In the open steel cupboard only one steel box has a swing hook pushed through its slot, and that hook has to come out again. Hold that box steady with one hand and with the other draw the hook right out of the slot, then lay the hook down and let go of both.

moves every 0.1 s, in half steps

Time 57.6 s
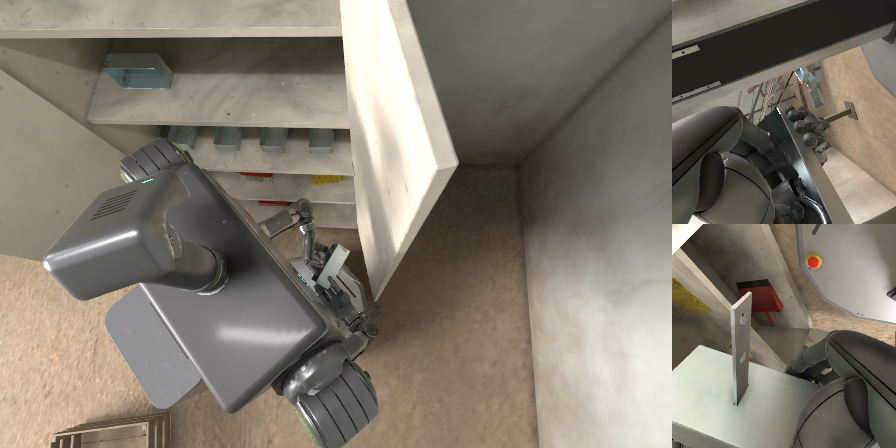C573 R462828291449461577465591523085t519506649i525609649m505609649r485610645l467607630e461753212 L467827302580533449554497584019t518462648i528425649m507425649r489451569l475452562e391755308

L488494507
L482492510r499498499l500499499
L477490512
L475488513
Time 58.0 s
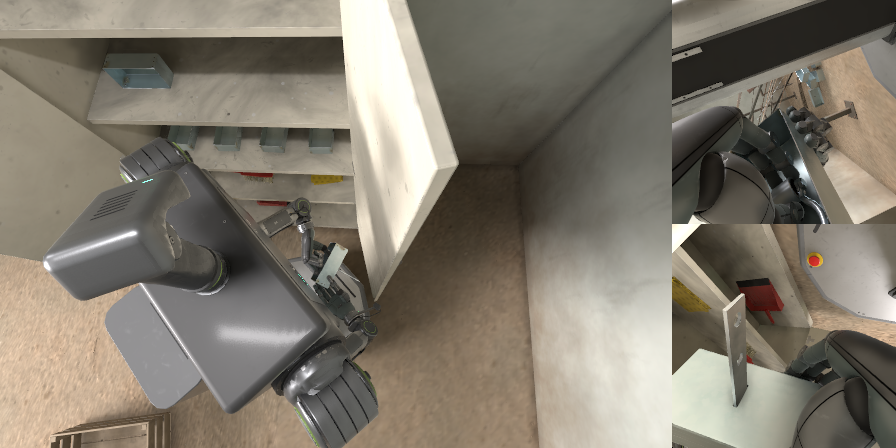C573 R461827291449461577465591523085t518506649i525608649m505609649r485610645l467607630e461753213 L465826303580533450554497584019t518462648i529425650m507424649r488449567l474450560e390754308

L471488515500500500500
L476486515
L475486517
L471482519
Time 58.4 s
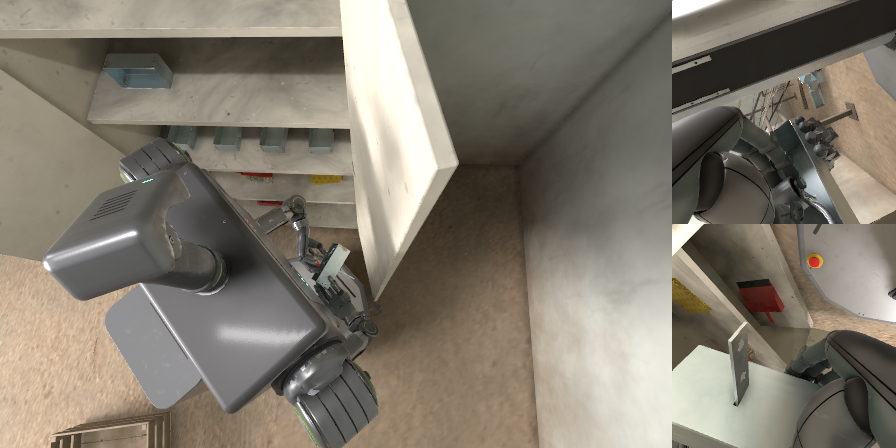C573 R462827291450461577465591523085t518506649i525608649m505609649r486610645l467607630e461753213 L461824306580533450554497584019t518461647i529425650m507424649r488449567l474450560e386754309

L463478525
L452474530
L445470535
L442468536
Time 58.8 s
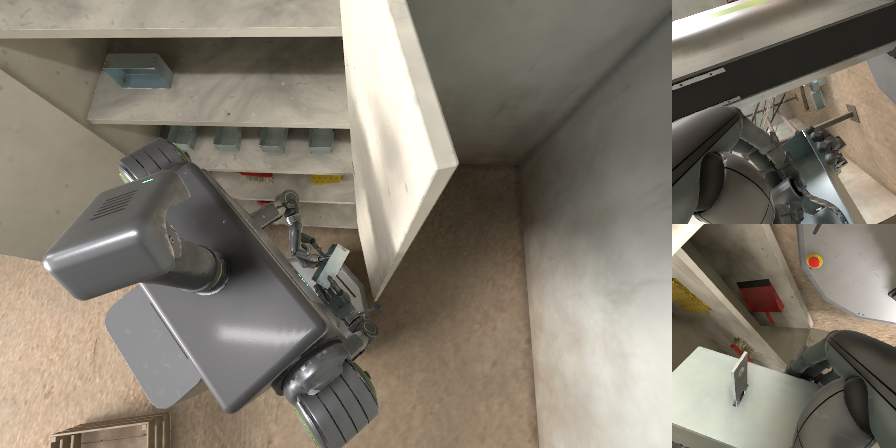C573 R462827291450461577465591523085t518506649i525608649m505609649r486610645l467607630e461753213 L454821310580533450554497584019t519461647i529425649m507424649r488449567l474450560e379753310

L440468537
L437468536
L439466535t503469488i496519493r500500499
L439466535
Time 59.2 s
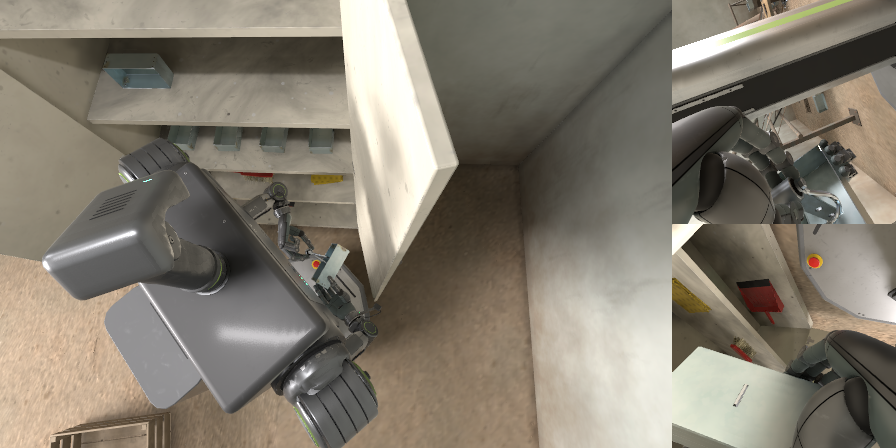C573 R462827291449461577465591523085t518506648i525608649m505609649r486610645l467607630e461753213 L444815316580533450554497584019t519461648i529425649m507424649r488449567l474450560e369751314

L443468534
L450472530
L462478523
R500498500 L474484516
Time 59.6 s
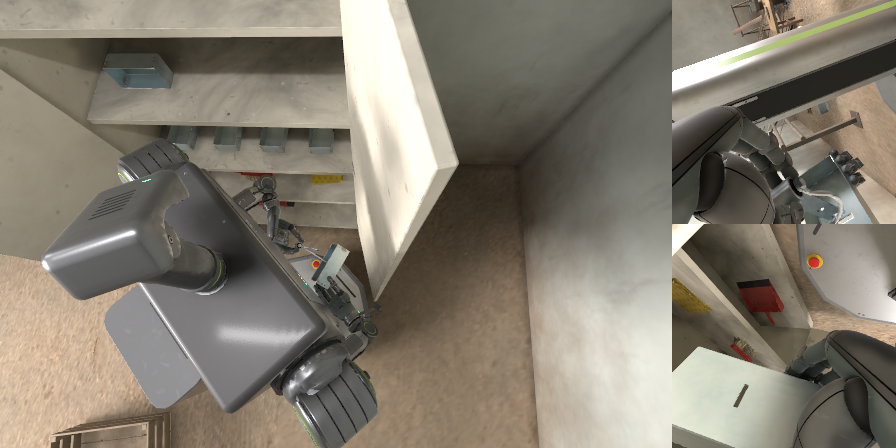C573 R462827291449461577466591523085t517506648i525608649m505609649r486610645l467607630e461753212 L436811321580533450554497584019t519462648i528425649m507425649r488449566l474450560e361749317

Rt499533497i500480501m500489500 L486490508
hold
hold
L499498498
hold
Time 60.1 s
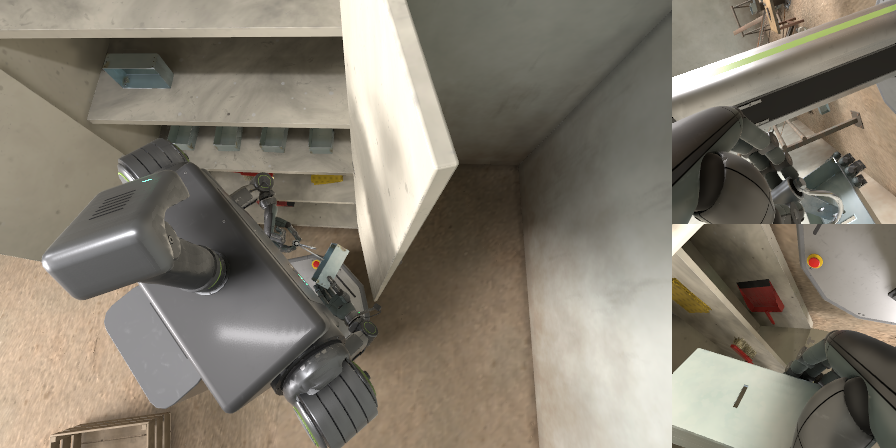C573 R462827291450461577466591523085t517506648i525608650m505609649r486610645l467607630e461753212 L434810323580533450554497584019t519462648i528425649m507425649r488449566l474450560e359748318

hold
hold
Rt500533497i500480500r500494500
L501498497
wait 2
L504486500499496498500
L508470503499490498500
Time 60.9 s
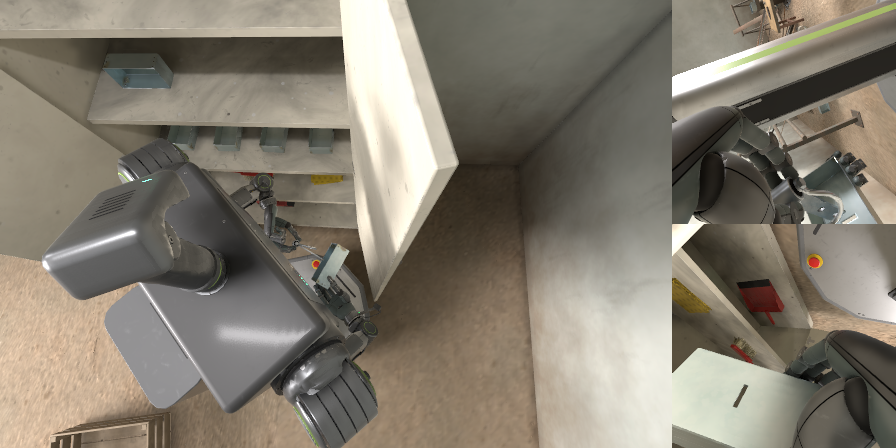C573 R462827291450461577466591523085t518506648i525608650m505609649r486610645l467607630e461753212 L434809323581533451553497585019t519462648i528425649m507425649r488449566l474450560e359748318

L516442506497480497500
L521416508495470498500
L528392510492462497500
L532378513489456494500
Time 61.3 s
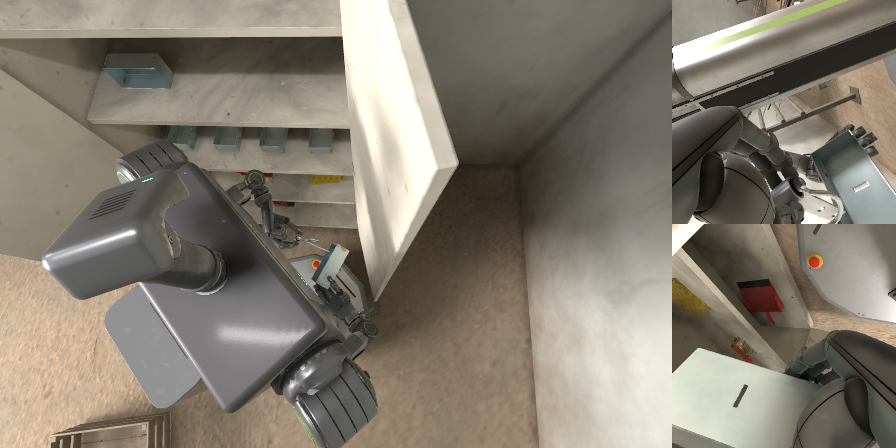C573 R462827291450461577465591523085t518506648i525608650m505609649r486610645l467607630e461753213 L438796325588532464539499592019t519462648i528425649m507425649r488449566l474450560e352745314

L535372515485454491500
Rt501533497 L534372518484454489500
L535372520483454486500
L533374521481456482500
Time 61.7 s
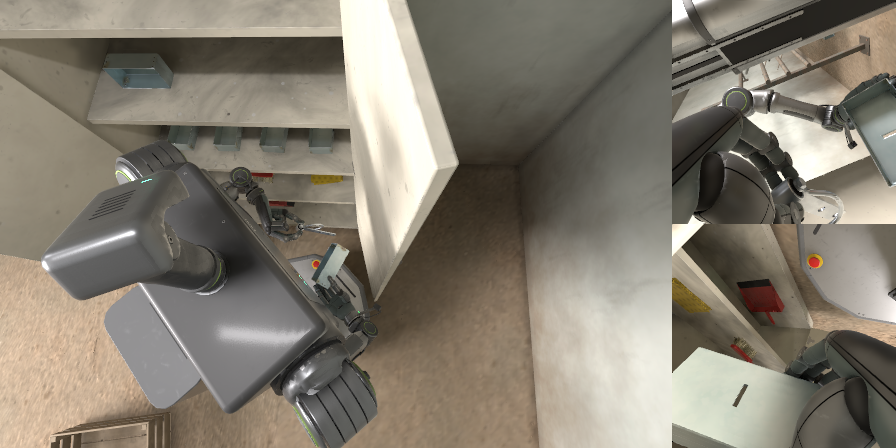C573 R462827291450461577465591523085t519506649i525608650m505609649r486609644l467607630e461753212 L444775329596525485514505599019t519462648i528425649m507425649r488449566l474450560e342739310

L534378522480458478500
L533382525481458476500t502469488
L532388528482460473500
L530390529482460473500
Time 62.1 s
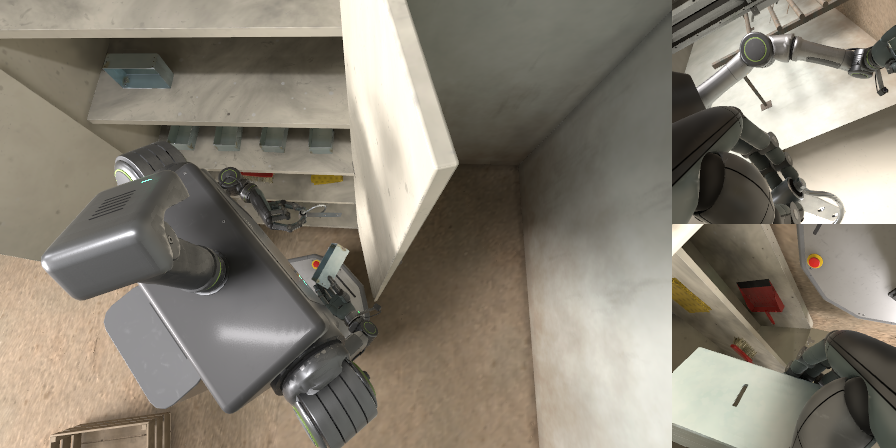C573 R462827291449461577466591523085t519506649i525608650m505609649r486609644l467607630e461753212 L450756334599513505493515599019t518462648i528425649m507425649r488449566l474450560e336735305

L529396531485460470500
L529398531487460469500
L528402534488460468500
L528404534491460469500
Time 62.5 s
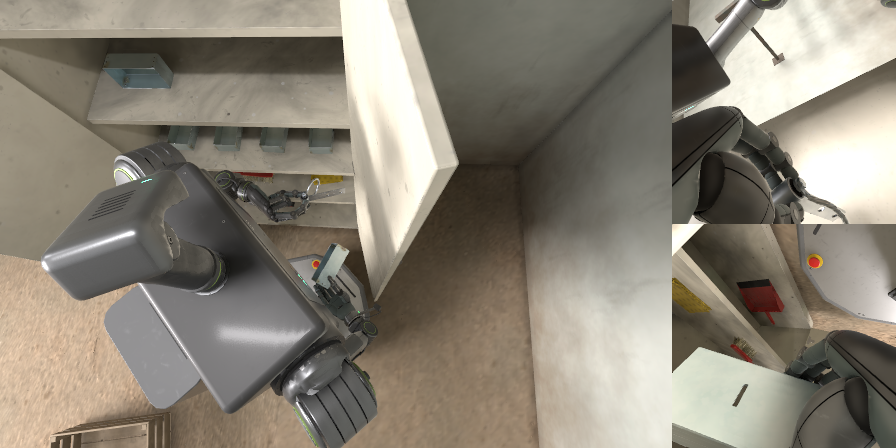C573 R462827291449461577466591523085t519506649i525608650m505609649r486609644l467607630e461753212 L454739340597499525476526593019t518462648i528425649m507425649r488449566l474450560e335732299

L526406535495460469500
L525408537499460468500
L522412541503460471500
L519416544505458472500
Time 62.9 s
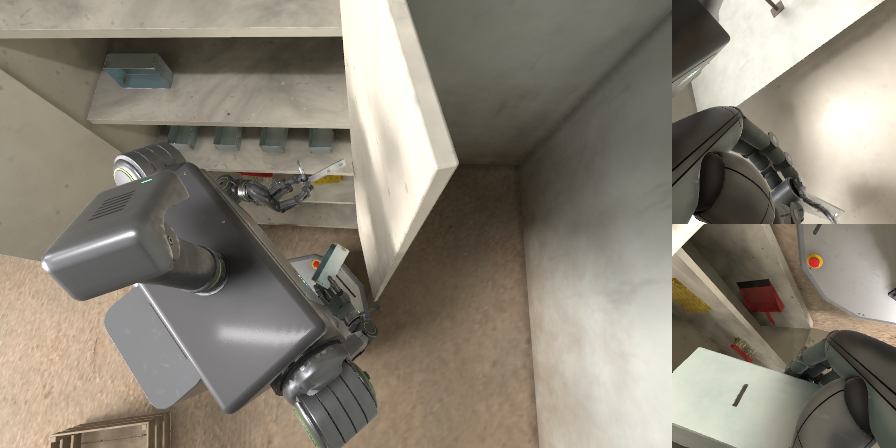C573 R462827291450461577466591523085t519506649i525608650m505609649r486609644l467607630e461753212 L458723347587484546461532586019t518462648i528425649m507425649r488449566l474450560e340733290

L518420551510458474500
L518424557512456477500
L522430567517456484500
L528436575518456490500
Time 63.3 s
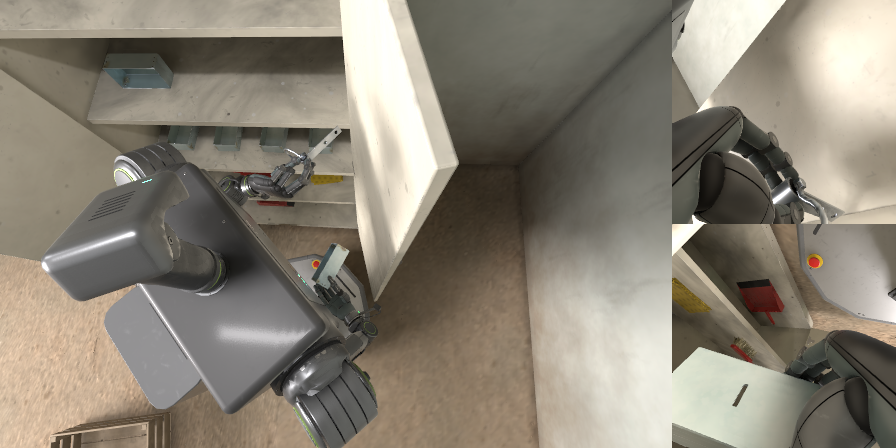C573 R462827291450461577466591523085t519506649i525608650m505609649r486609644l467607630e461753212 L460711358572471563445532577019t518462648i528425649m507425649r488449566l474450560e348735285

L538446584522458499500
L548458590521458508500
Rt499533497m500490499r499494500 L551474593522462516500
L549486592520464522500
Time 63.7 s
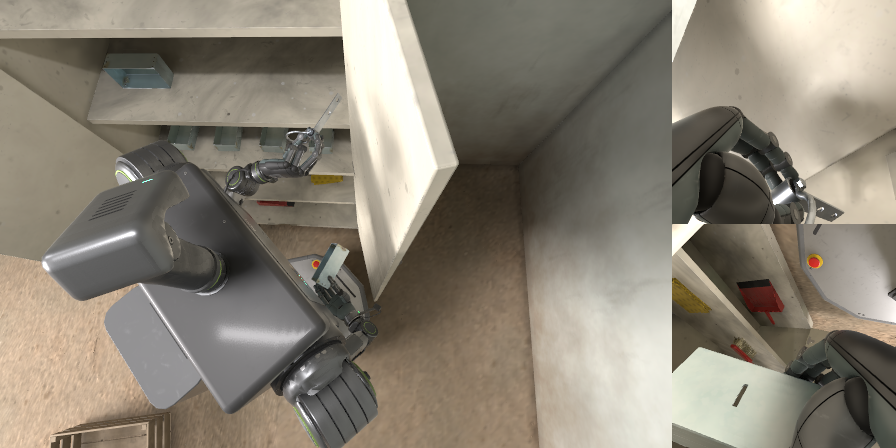C573 R462827291450461577465591523085t519506649i525608650m505609649r485609644l467607630e461753212 L467705373558466574428520566019t518462648i528425649m507425649r488449566l474450560e357743292

L538494588519470524500
L527500582515474524500
L517502575512480523500
L510504570508486523500
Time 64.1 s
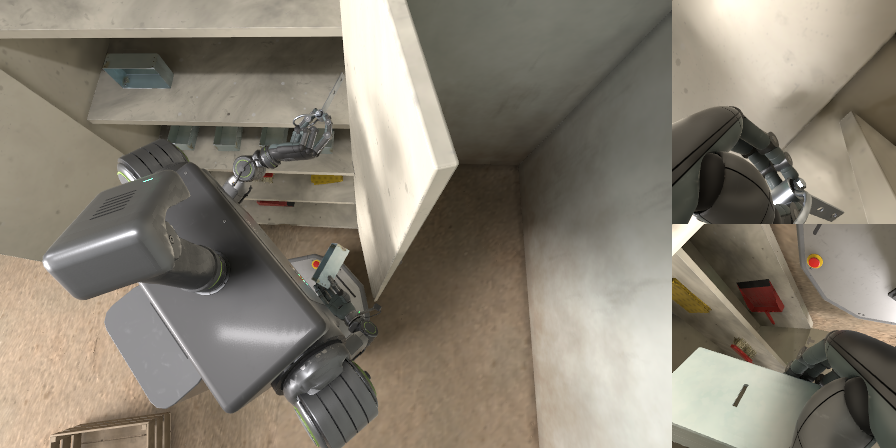C573 R462827291450461577465591523085t519506649i525608650m505609649r485609644l467607630e461753212 L471705385552466578418507557019t518462648i528425649m507425649r488449566l474450560e361748306

L505504561505492522500
L502504556500494520500
L501506552496496517500t501469488
Rt498533497r500493500 L502508549492498517500
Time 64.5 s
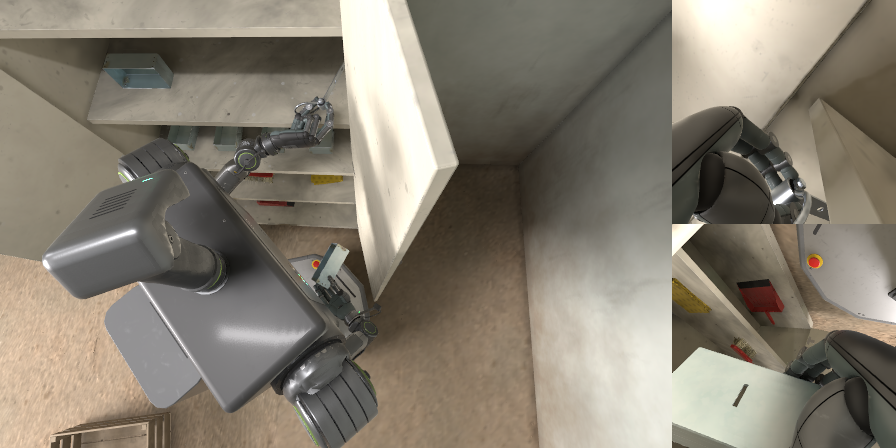C573 R462827291450461577465591523085t519506649i525608650m505609649r485609644l467607630e461753212 L472706396553472580416496554019t518462648i528425649m507425649r488449566l474450560e356747323

L503512547488500518500
L502516545486500519500
L504516540486500517500
L504514533487498514500
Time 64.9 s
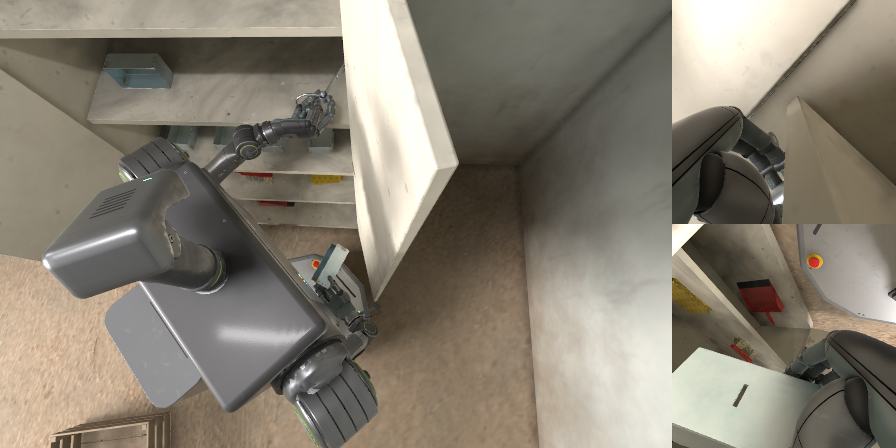C573 R462827291450461577466591523085t519505649i525608650m505609649r485609644l467607630e461753212 L473709403556484581417492556019t518462648i528425649m507425649r488449566l474450560e352744338

L504510524490498511500
L503506516492498508500
hold
hold
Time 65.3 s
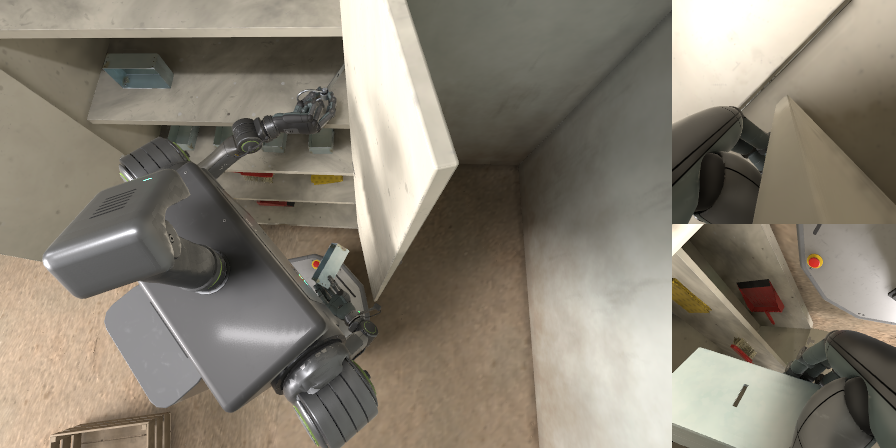C573 R462827291450461577465591523085t519505649i525608650m505609649r485609644l467607630e461753212 L473711406556489582417491555019t518462648i528425649m507425649r488449566l474450560e351742345

hold
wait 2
Rt497533496r501493500
hold
L500496496
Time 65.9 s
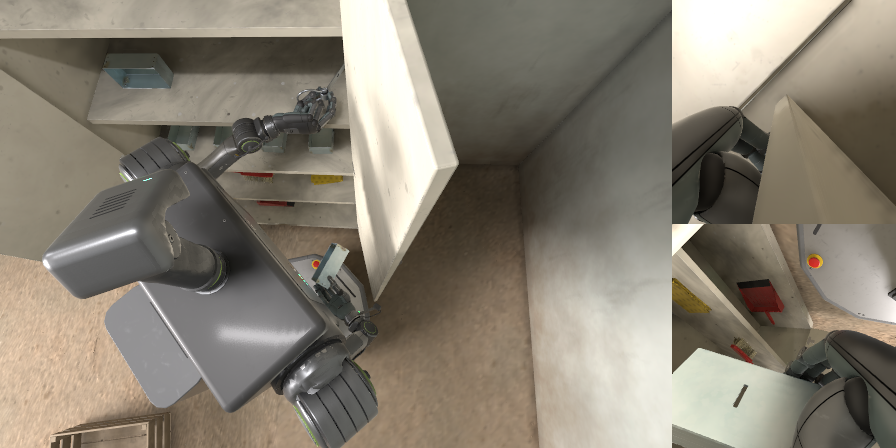C573 R462827291450461577466591523085t518505648i525608650m505609649r485609644l467607630e461753212 L473711407556490582417491555019t518462648i528425649m507425649r488449566l474450560e351742345

hold
hold
L500502496499502503500
L498506496496504506500
L497514497495506509500
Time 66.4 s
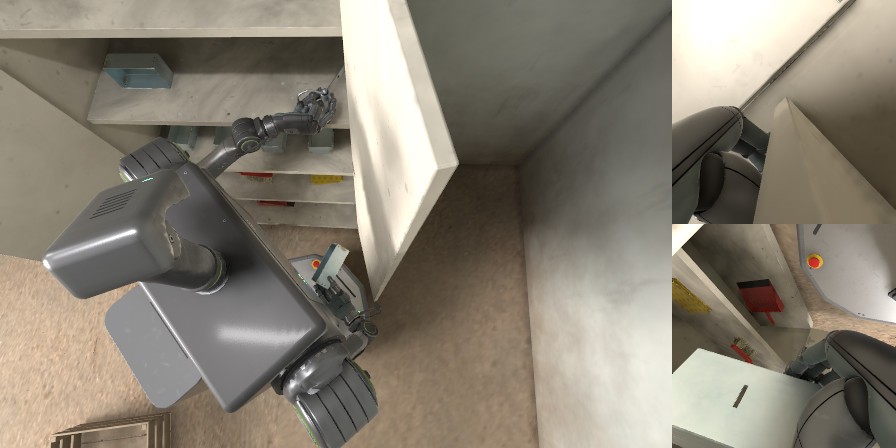C573 R462827291450461577465591523085t518505648i525608650m505609649r485609644l467607630e461753212 L473712406557491582418490556019t518462648i528425649m507425649r488449566l474450560e351742346

L497516497493506509500
L497518497491506510500
L497516497493506509500
L499510498494504507500
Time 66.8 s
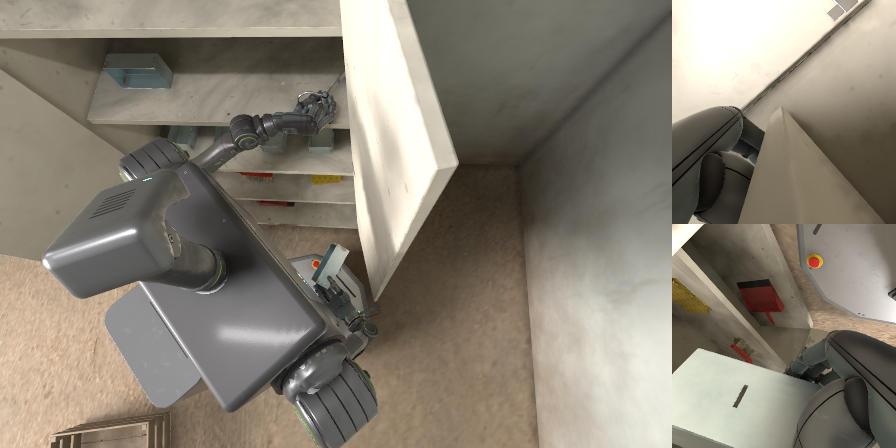C573 R462827291450461577465591523085t518505648i525608650m505609649r485609644l467607630e461753212 L473715406560498580420488559019t518462648i528426649m507425649r488449566l474450560e348740349

L499506498496502506500
hold
L498504496
hold
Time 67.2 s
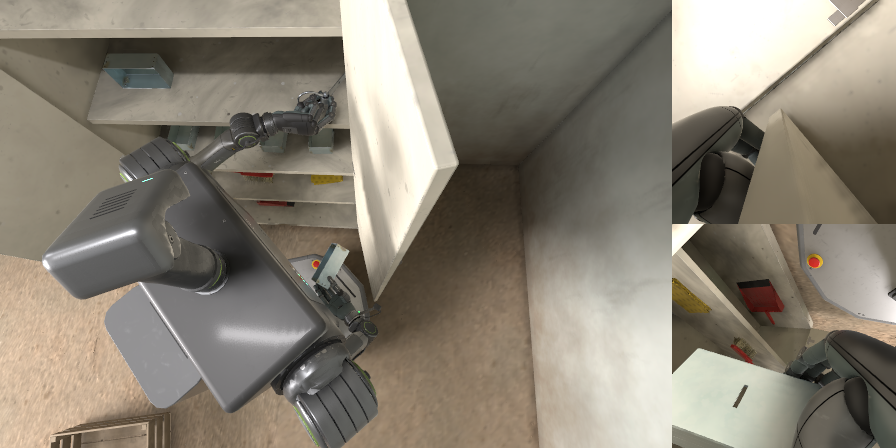C573 R462827291450461577465591523085t518505648i525608650m505609649r485609644l467607630e461753212 L473716406560501580421488560019t517462648i527426649m507425649r488449566l474450560e348739352

hold
Rt499533497
hold
L498502496t501484495i499510497m500508497
L498500496t501500500i500500501m500501500
L498498496t500501500i500499500m500499500
hold
L498496496i500499499m500499499
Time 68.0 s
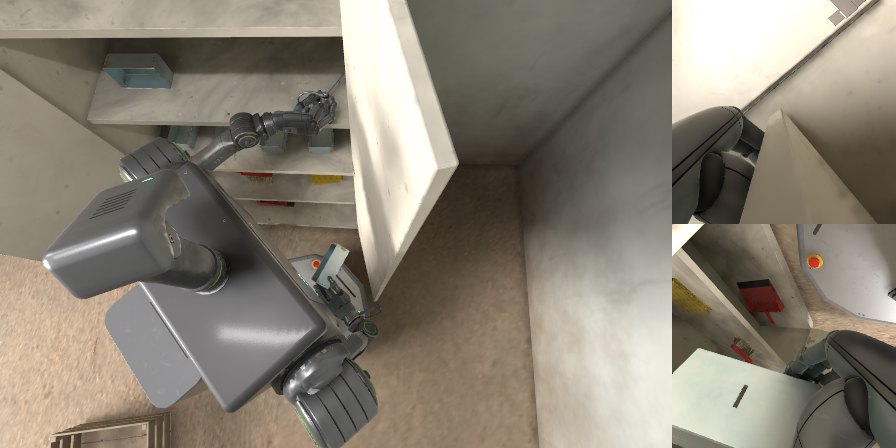C573 R462827291449461577466591523085t518505648i525608650m505609649r485609644l467607630e461753212 L473716406560501580421488560023t517465648i527425649m507423649r488449566l474450560e348739352

Lt500500499i500498500m500499500
L498498494502502499500t500504500i500494500m500495500r500500501
L493498490t500510500i501489500m500492501r500501502l500501502
L488498481503504497500t501512500i501486499m500490500r500502507l501503506
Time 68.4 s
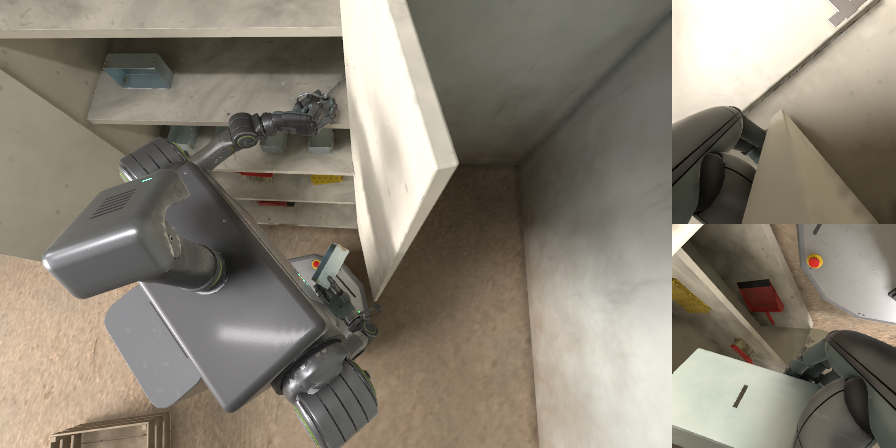C573 R462827291450461577466591523085t518505648i525608650m505609649r485609644l467607630e461753212 L472715406561500579421488561037t517471648i527417649m507417649r488450568l474451562e347738352

L481498471502506495500t501510500i502485499m500491500r500502505l500502504
L475498463505508491500i502488500m500495500l501501506
L470498456506510489500t500502500r500502504l501501505
Rt500533497i499480500m501490499r499493501 L468496455505510487500l501501505
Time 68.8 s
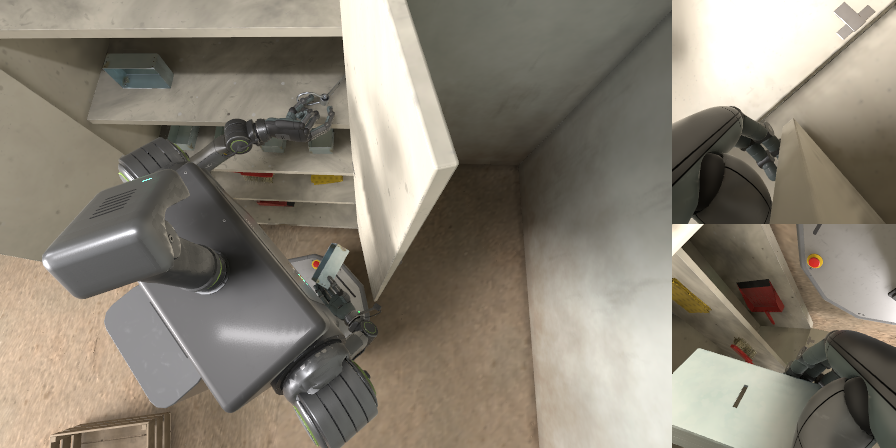C573 R462827291450461577465591523085t518505648i525608650m505609649r485609644l467607630e461753212 L468715400564496576424490564054t518478648i529403649m507410649r488453575l475454569e342737347

L468496455504508485500i500501500r500501503l500500502
L477492451503510486500i499506500r500500502l500500501
Rr500495500 L492488442500514485500i499507500r500499502
L514488431494522485500
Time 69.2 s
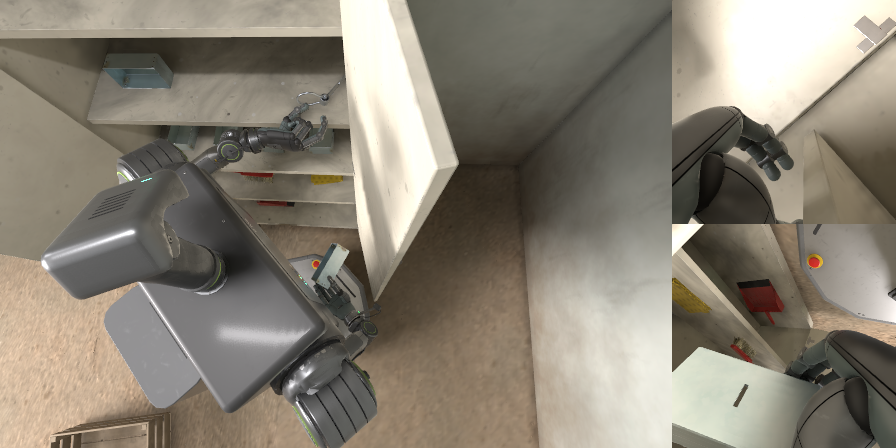C573 R462827291449461577466591523085t518505648i525608650m505609649r485609645l467607630e461753212 L465714392569490572427496569051t518479648i528409649m507410649r488453578l474454571e336735338

L530492417488530483500r500499501
L537504410482534484500
L536522406477536486500
L531542410470536491500
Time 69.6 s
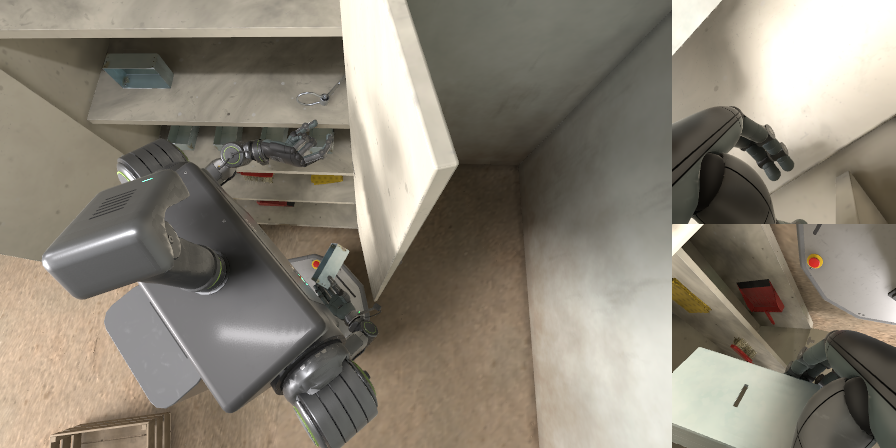C573 R462827291449461577466591523085t518505648i525608650m505609649r485609645l467607630e461753212 L470715379578490562438507578051t518479648i528410649m507410649r488452578l474454571e342740327

L523562416466536497500
L516578421464534502500
L508588429461534506500
L504594433460532509500
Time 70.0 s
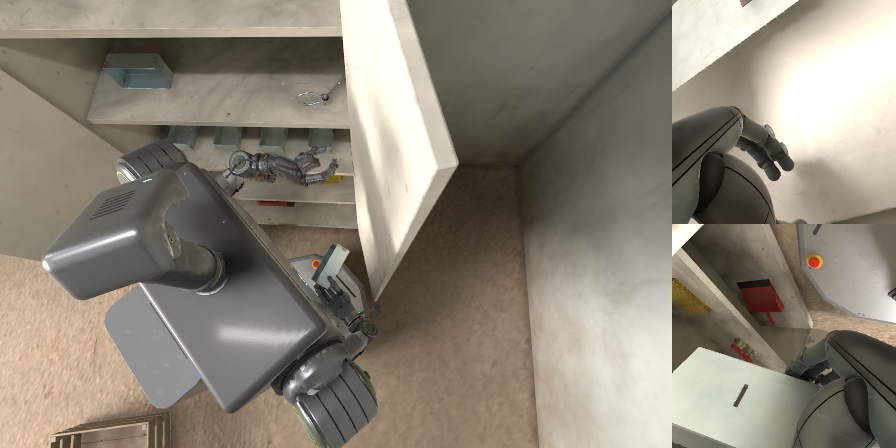C573 R462827291450461577466591523085t518505648i525608650m505609649r485609645l467607630e461753212 L474729364589502546455526585051t518479648i528410649m507410649r488452578l474454571e349743315

L501598436459532511500
L498600440460530513500
L494600441458530514500
L489600444457528512500
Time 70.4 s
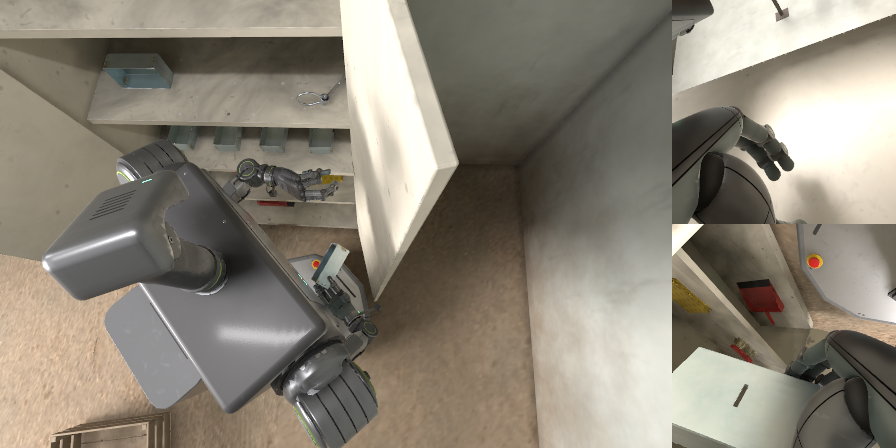C573 R462827291450461577466591523085t518505648i525608650m505609649r485609645l467607630e461753212 L473743355594514532465541585051t518479648i528410649m507410649r488452578l474454571e352744308

L484598444457528512500
L482598443456528510500
L479596441458528509500
L476596440457528507500
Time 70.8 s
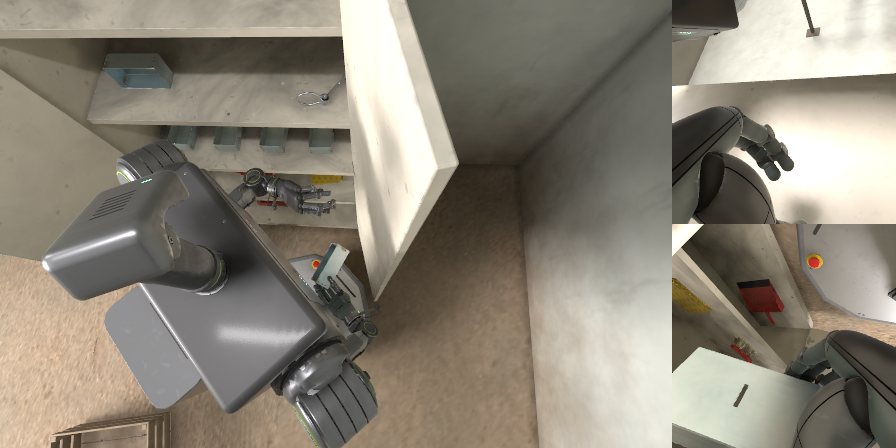C573 R462827291450461577466591523085t518505648i525608650m505609649r485609645l467607630e461753212 L470761344596524511476561576051t518479648i528410649m507410649r488452578l474454571e356745305

L474594439457526507500
L474596439456526508500
L476594439456526508500
L476594439456526508500
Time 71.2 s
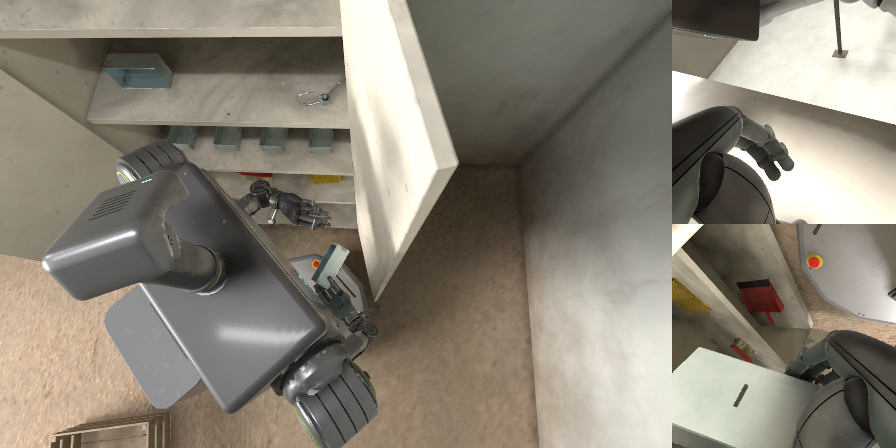C573 R462827291449461577466591523085t518505648i525608650m505609649r485609645l467607630e461753212 L466777334596527491484577562051t518479648i528410649m507410649r488452578l474454571e360747304

L475594437456524510500
L474596435457524512500
L476594434457524512500
L474592435458522514500
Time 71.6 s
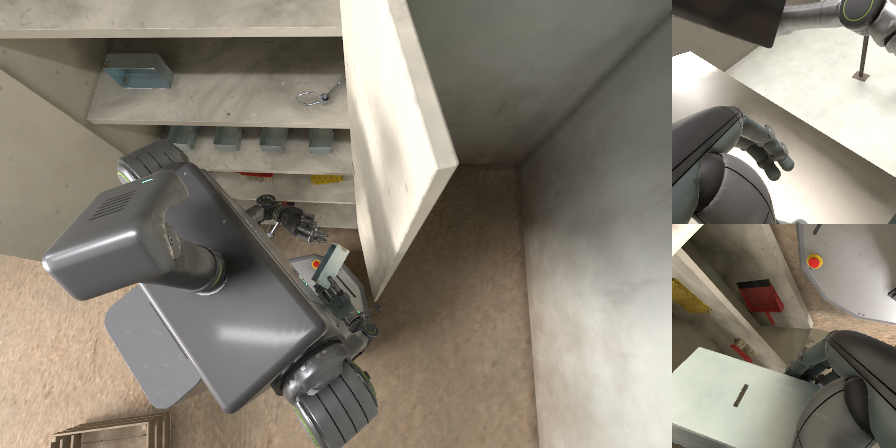C573 R462827291450461577466591523085t518505648i525608650m505609649r485609645l467607630e461753212 L462792323592528472486589543051t518479648i528410649m507410649r488452578l474454571e367749305

L473590433459522516500
L474582435461520517500
Rt498533497i501480500m500490499r501494500 L477572442465518515500
L480556454471514515500
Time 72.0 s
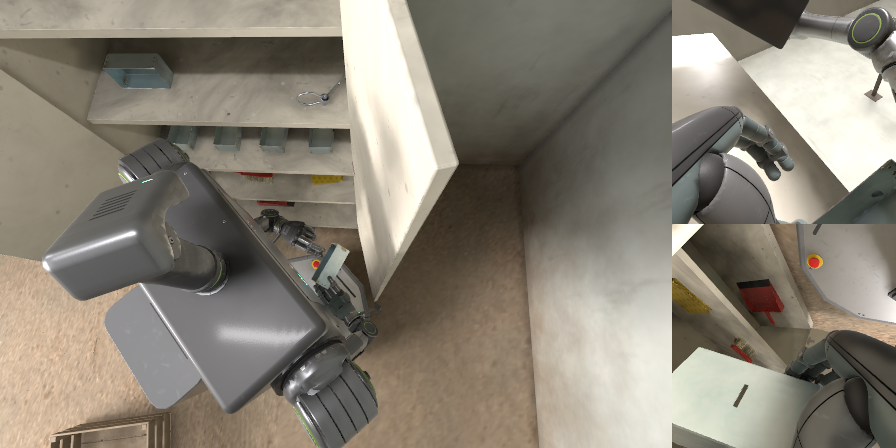C573 R462827291450461577466591523085t518505648i525608650m505609649r485609645l467607630e461753212 L457806312586526457483596524051t518479648i528410649m507410649r488452578l474454571e374752308

L486538467481510511500
L490522478488508507500
L495510489
hold
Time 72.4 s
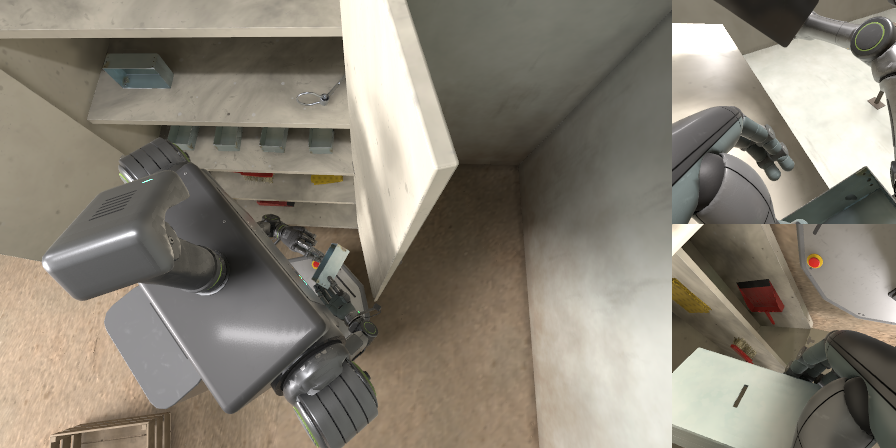C573 R462827291450461577465591523085t518505648i525608650m505609649r485609645l467607630e461753212 L456809308584526452480596518051t518479648i528410649m507410649r488452578l474454571e378753310

hold
L500500500501500502500
hold
hold
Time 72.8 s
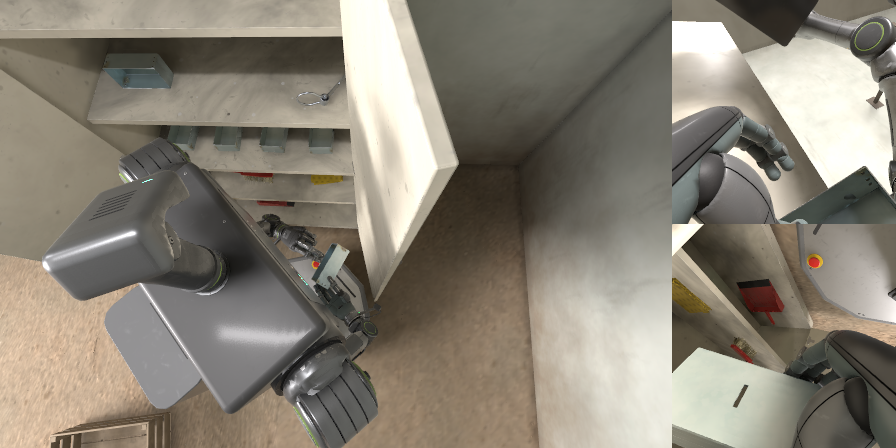C573 R462827291450461577465591523085t518505648i525608650m505609649r485609645l467607630e461753212 L456810308583527452479596518051t518479648i528410649m507410649r488452578l474454571e378753310

L503502497t500499500m500502500
L508504492t500496500i500504500m500505500
L517508488
L523510483t500496500i500504500m500505500
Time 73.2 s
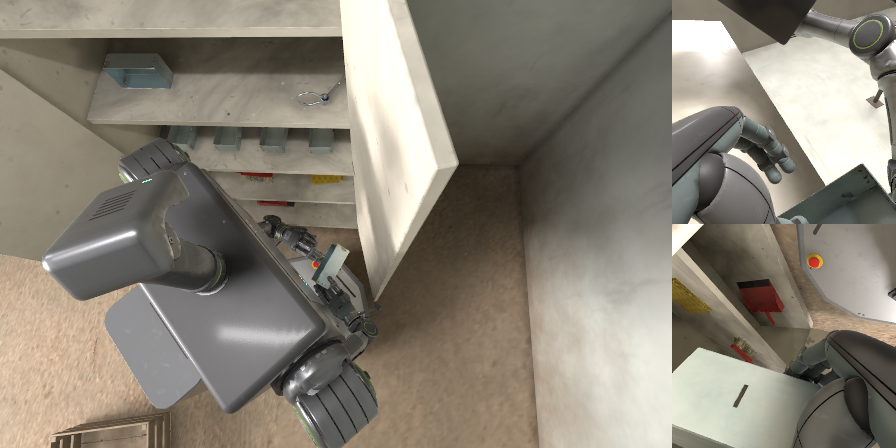C573 R462827291450461577466591523085t518505648i525608650m505609649r485609645l467607630e461753212 L457810307583527452479596518043t518475648i528413649m507415649r488452578l474454571e379753310

L527512482t500496500i500504500m500505500
L527512482m500505500
L527512482503498501500t500496500i500503500m500505500
L527512482t500496500i500503500m500505500
